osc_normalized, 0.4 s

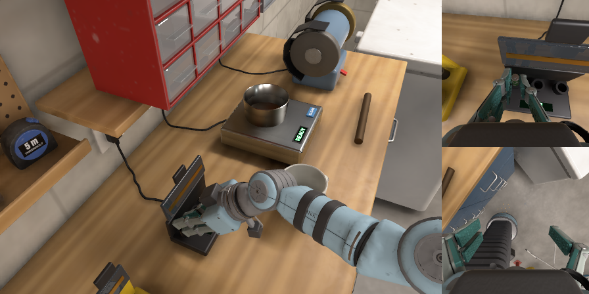R 553 -212 246, 0 0 -100, 0 -100 0, 120. L 398 679 65, 43 57 -70, 80 -60 0, 15. Camera -6 710 653, 69 -19 -70, -31 -95 -5

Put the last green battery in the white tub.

[0.000, 0.000, 0.000, 0.000, 0.000, 0.000, -1.00, -0.002, -0.002, 0.015, 0.000, 0.000, 0.000, 1.00]
